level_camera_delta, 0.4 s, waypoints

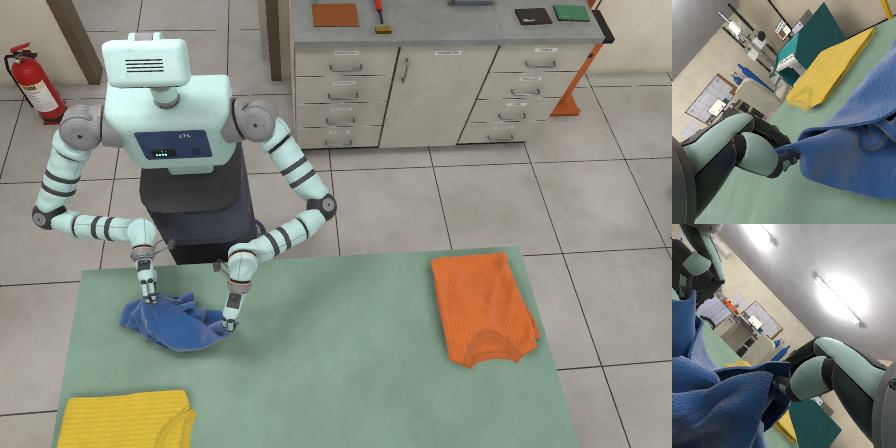R -435 1331 489, 15 71 -69, 15 -71 -69, 0, tips 13 38 102, 17 49 105, 3 48 104. L -213 1356 430, -3 98 -21, 16 22 96, 0, tips 14 -36 102, 19 -51 105, 5 -45 103. Base. Camera 2289, 5 87 49, 100 -6 0

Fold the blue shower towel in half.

R485449478510492503501t504528483i499475487m501489494 L516441524483501503500t504469480i497526487m499508495 B500500500
